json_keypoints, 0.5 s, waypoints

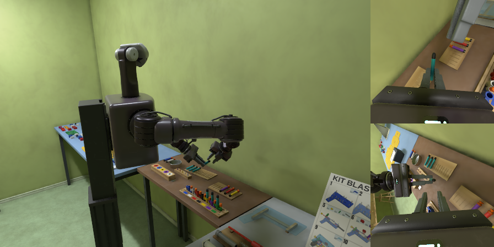R 479 135 167, -25 67 -70, 74 -34 -58, 25. L 462 218 114, 65 -30 -70, -61 -75 -26, 9. Base. Camera -94 -1100 741, 32 91 -26, 94 -34 -5
{"right": {"points": [508.7, 55.0, 251.1, 462.2, 143.0, 180.4, 495.6, 127.9, 154.0]}, "left": {"points": [383.5, 253.0, 197.8, 452.8, 206.6, 110.3, 470.7, 228.4, 117.8]}, "base": [0.0, 0.0, 0.000]}

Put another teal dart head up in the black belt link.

{"right": {"points": [512.8, 57.9, 250.1, 466.2, 149.2, 183.7, 499.1, 134.9, 156.3]}, "left": {"points": [377.0, 248.0, 198.8, 448.1, 189.5, 120.5, 468.1, 206.7, 130.9]}}
